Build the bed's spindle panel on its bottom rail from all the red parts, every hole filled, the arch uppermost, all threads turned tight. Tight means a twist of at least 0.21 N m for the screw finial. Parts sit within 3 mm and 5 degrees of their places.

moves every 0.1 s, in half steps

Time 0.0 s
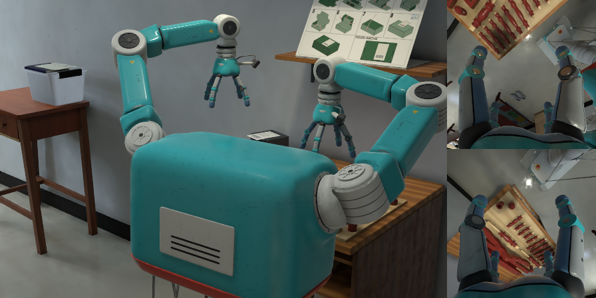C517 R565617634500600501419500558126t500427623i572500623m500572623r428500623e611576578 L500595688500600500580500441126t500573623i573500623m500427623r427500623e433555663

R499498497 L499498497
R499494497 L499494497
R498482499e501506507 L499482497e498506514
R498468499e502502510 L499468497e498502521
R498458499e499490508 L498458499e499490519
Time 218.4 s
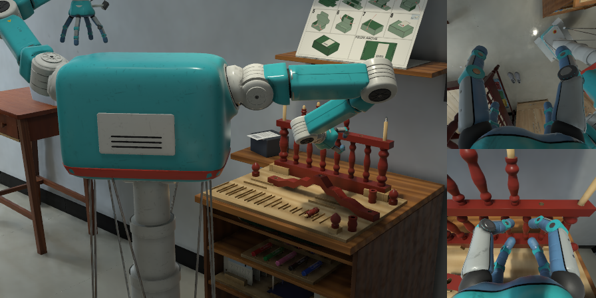C517 R589635713561538569534566433036t500476623i524500623m500525623r476500624e596570634 L384557753500600500599500487126t500573623i573500623m500427623r427500623e336537710

R488528471473500523500
R485530468472500525500
R482532464472500525500
R479532461473500523500
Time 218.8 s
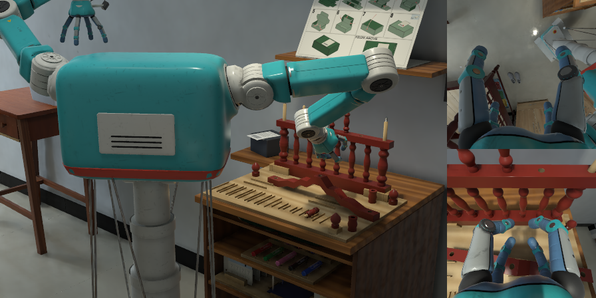C517 R585643706552562559523556421036t500476623i524500623m500525623r476500624e596564633 L384557753500600500599500487126t500573623i573500623m500427623r427500623e336537710

R478532458473500523500
R479534457472500525500
R477534456472500525500
R475532455472502525500
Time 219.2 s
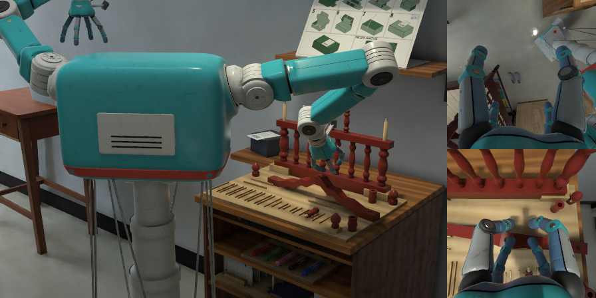C517 R580651697539581544514542410036t500476623i524500623m500525623r476500624e595560631 L384557753500600500599500487126t500573623i573500623m500427623r427500623e336537710

R472530454472500525500
R471530451473500523500
R470528448473500523500
R468528446472500525500
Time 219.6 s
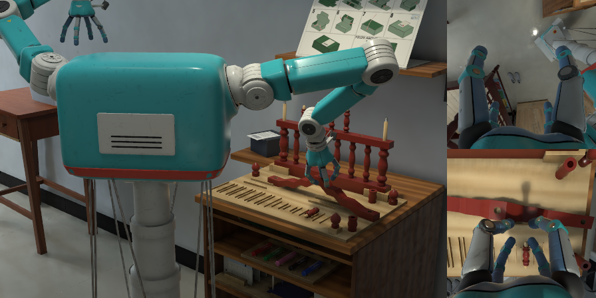C517 R573659686523594526508525403036t500476623i524500623m500525623r476500624e595559631 L384557753500600500599500487126t500573623i573500623m500427623r427500623e336537710

R468528446472500525500
R470526448475500524500
R470524453476500520500
R477520462480500516500
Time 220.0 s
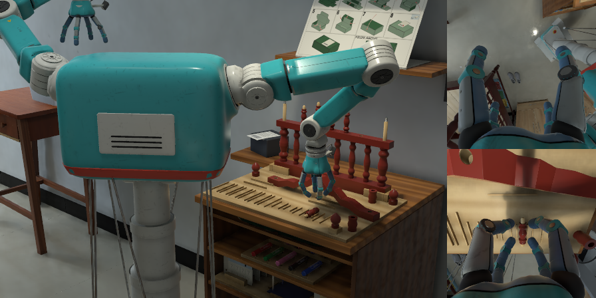C517 R567664676507599509505509401036t500476623i524500623m500525623r476500624e595560631 L384557753500600500599500487126t500573623i573500623m500427623r427500623e336537710

R483514473486500512500
R491506485492500508500
hold
hold
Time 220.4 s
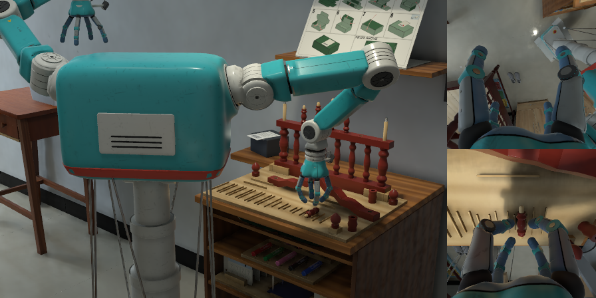C517 R564667671500600501505501400036t500476623i524500623m500525623r476500624e595561631 L384557753500600500599500487126t500573623i573500623m500427623r427500623e336537710

hold
R501512498
R501526498503500499500
R500532500
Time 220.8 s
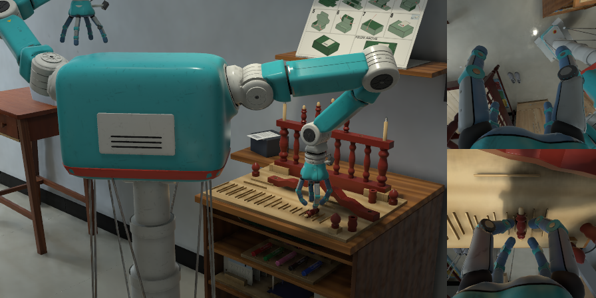C517 R564670671500600501505501400036t500476623i524500623m500525623r476500624e596564631 L384557753500600500599500487126t500573623i573500623m500427623r427500623e336537710

R500528500
R498524499
R500520500
hold
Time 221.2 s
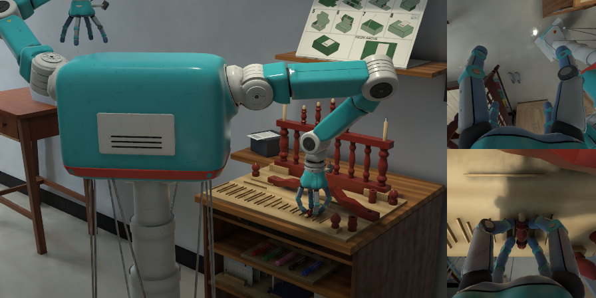C517 R564676671500600502505502400036t500476623i524500623m500525623r476500623e596570632 L384557753500600500599500487126t500573623i573500623m500427623r427500623e336537710

R501502498r499500500
hold
hold
Rt500504500i496500500m500496500r503500501
Rt500505500m500495500
